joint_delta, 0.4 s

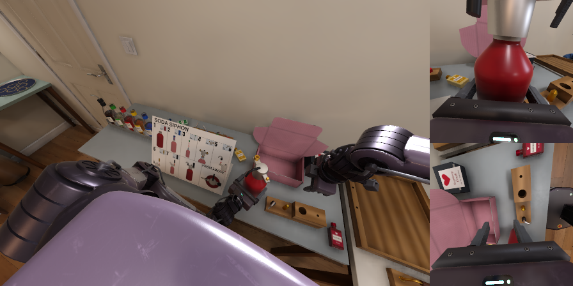R joints 117 37 -126 116 -60 -2 69, 474 -156 228, 23 1 -97, -97 -11 -23, 53. L joints 23 30 -101 97 71 -20 -150, 435 9 107, 94 -30 -17, -30 -95 0, 93. Torso joints 842. Base. Camera 120 36 726, 53 31 -79, 49 -87 0

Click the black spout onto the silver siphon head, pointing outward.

R386458493555528287101500 L501501500504500499498490 T499
